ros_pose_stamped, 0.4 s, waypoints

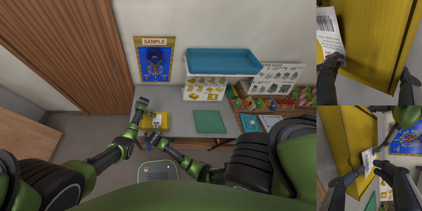R 437 -25 893, 86 -11 -50, 49 -6 87, 18, tips 0 -18 146, 12 17 146, -12 17 147. L 552 45 843, -5 -35 -93, 15 92 -36, 126, tips 0 75 146, 12 -74 147, -12 -74 146. Base. Head -6 57. Camera 98 -8 1725, 54 -5 -84, -10 -99 0
right_pose: {position: {x: 0.4366, y: -0.0247, z: 0.8930}, orientation: {x: 0.648, y: 0.573, z: 0.332, w: 0.375}}
right_gripper: {position: 0.0177}
right_thumb: {thumb_x: 0.0000, thumb_y: -0.0180, thumb_z: 0.1456}
right_index: {index_x: 0.0115, index_y: 0.0167, index_z: 0.1461}
right_middle: {middle_x: -0.0115, middle_y: 0.0169, middle_z: 0.1469}
left_pose: {position: {x: 0.5515, y: 0.0450, z: 0.8428}, orientation: {x: -0.078, y: -0.980, z: 0.181, w: 0.010}}
left_gripper: {position: 0.1261}
left_thumb: {thumb_x: 0.0000, thumb_y: 0.0755, thumb_z: 0.1457}
left_index: {index_x: 0.0115, index_y: -0.0738, index_z: 0.1467}
left_middle: {middle_x: -0.0115, middle_y: -0.0743, middle_z: 0.1463}
base: {forward: 0.0000, left: 0.0000, turn_left: 0.000}
head: {pan: -0.100, tilt: 1.000}

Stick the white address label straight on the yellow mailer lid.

right_pose: {position: {x: 0.4363, y: -0.0249, z: 0.9089}, orientation: {x: 0.643, y: 0.597, z: 0.324, w: 0.356}}
right_gripper: {position: 0.0197}
right_thumb: {thumb_x: 0.0000, thumb_y: -0.0190, thumb_z: 0.1456}
right_index: {index_x: 0.0115, index_y: 0.0177, index_z: 0.1471}
right_middle: {middle_x: -0.0115, middle_y: 0.0179, middle_z: 0.1469}
left_pose: {position: {x: 0.5500, y: 0.0479, z: 0.8336}, orientation: {x: -0.072, y: -0.985, z: 0.157, w: 0.012}}
left_gripper: {position: 0.1175}
left_thumb: {thumb_x: 0.0000, thumb_y: 0.0753, thumb_z: 0.1457}
left_index: {index_x: 0.0115, index_y: -0.0572, index_z: 0.1522}
left_middle: {middle_x: -0.0115, middle_y: -0.0527, middle_z: 0.1522}
base: {forward: 0.0000, left: -0.0001, turn_left: 0.000}
head: {pan: -0.098, tilt: 1.000}
